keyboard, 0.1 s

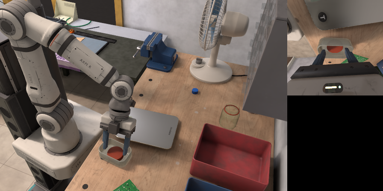R -96 727 543, -14 92 -36, 94 0 -35, 64. Camera 769, 0 66 75, 100 0 0

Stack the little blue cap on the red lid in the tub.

> d5 r11 w5 e1 l2
